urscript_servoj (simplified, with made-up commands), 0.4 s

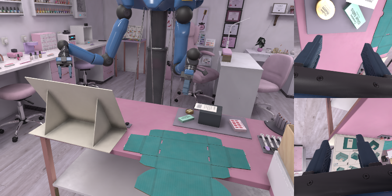R joints 46 17 101 43 -105 -64, 509 -445 152, 55 38 -74, -57 82 0, 50. L joints 22 -3 129 13 -102 -107, 459 313 131, 45 -5 -89, 89 -1 45, 76. Torso joints 672. Base. Camera 1576 389 546, -89 -24 -39, -28 96 4
right: servoj([0.7979, 0.2981, 1.7651, 0.7512, -1.8300, -1.1183])
right: rq_move(120)
left: servoj([0.3760, -0.0472, 2.2503, 0.2238, -1.7731, -1.8727])
left: rq_move(48)
set_torso([0.672])
set_base([0.000, 0.000, 0.0000])

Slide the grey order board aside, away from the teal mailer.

right: servoj([0.7915, 0.2929, 1.7805, 0.7477, -1.8322, -1.1100])
left: servoj([0.3886, -0.0443, 2.2427, 0.2317, -1.7727, -1.8809])
set_base([0.003, 0.028, 0.0001])
